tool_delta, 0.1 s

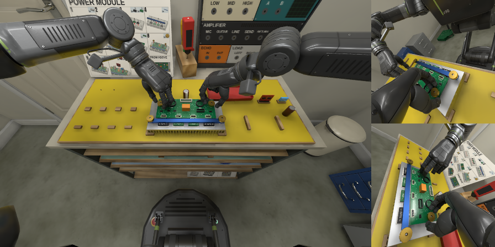R 93 332 300, 0 100 0, -84 1 54, 28, tips 15 25 124, 24 68 125, 6 69 126, -10 41 65, -21 39 59. L -92 334 303, 0 100 0, -84 0 54, 28, tips 15 -25 124, 24 -69 125, 7 -69 125, -10 -41 63, -22 -40 58. Base. Head 0 45. Camera 410, 0 84 54, 100 0 0

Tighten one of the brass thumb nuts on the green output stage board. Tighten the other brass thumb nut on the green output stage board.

R499499500500500458501t500500500i500500500m500500500r500500501l500501500 L501499499500500458500t499500500i500500500m500500500r500500502l501500501 B500500500
